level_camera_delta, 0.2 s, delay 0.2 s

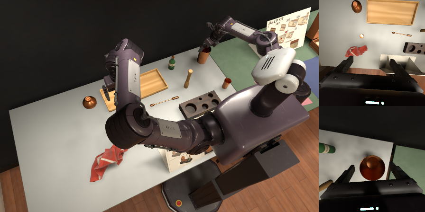R 385 1118 1070, -20 96 22, 76 0 65, 104. L -113 824 502, 0 100 0, 91 0 42, 110. Base. Camera 1260, 5 88 47, 100 -6 0

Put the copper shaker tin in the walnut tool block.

R501526500 B500500500
